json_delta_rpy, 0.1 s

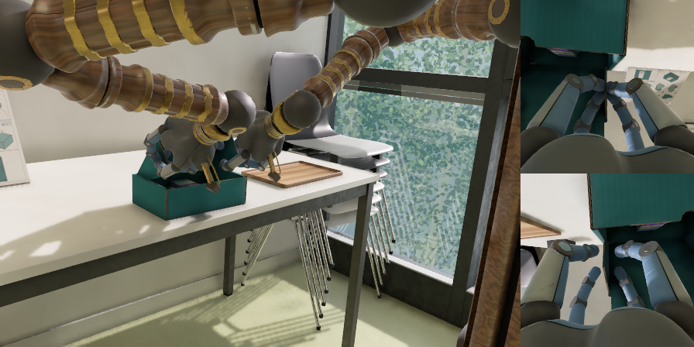R 700 -131 866, 85 -9 -52, 45 61 65, 48, tips 0 -34 179, 32 0 178, 0 33 179, -32 0 178. L 713 77 867, 86 -1 -52, -38 66 -65, 1, tips 0 7 175, 14 -1 174, 1 -14 174, -11 -1 172. Base. Camera -200 715 1128, 66 -71 -24, -72 -69 6

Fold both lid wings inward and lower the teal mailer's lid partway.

{"right": {"position": {"x": -2.0, "y": 0.2, "z": 1.9}, "grip": 0.25}}
